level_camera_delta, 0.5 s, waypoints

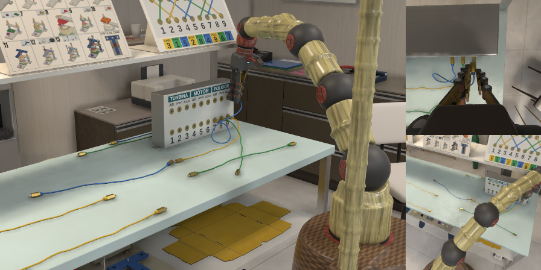R 133 503 2070, -14 98 12, 68 1 73, 13. Base. Camera 1467, 0 30 95, 100 0 0

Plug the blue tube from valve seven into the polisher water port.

R494495507501500500487
